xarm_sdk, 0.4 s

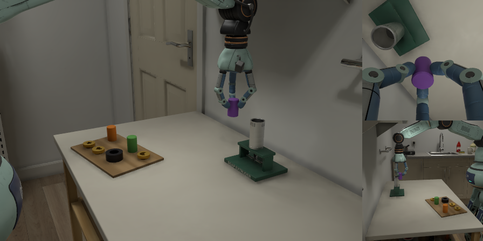R 673 58 176, 0 0 -100, -47 89 0, 25, tips 0 -20 146, 18 10 146, -18 10 146. Base. Camera 64 -688 454, 48 81 -33, 86 -51 -1
arm.set_servo_cartesian([672.8, 57.5, 175.8, 180.0, -0.3, -152.3])
arm.set_gripper_position(150)
arm.move_thumb(0.0, -20.0, 145.9)
arm.move_index(17.6, 10.2, 145.6)
arm.move_middle(-18.4, 10.5, 145.9)
base.move(0.0, 0.0, 0.0)

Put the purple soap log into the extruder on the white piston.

arm.set_servo_cartesian([702.3, 0.7, 189.9, 180.1, 0.4, -152.7])
arm.set_gripper_position(60)
arm.move_thumb(0.0, -12.9, 142.8)
arm.move_index(9.3, 5.6, 142.1)
arm.move_middle(-9.0, 4.2, 141.5)
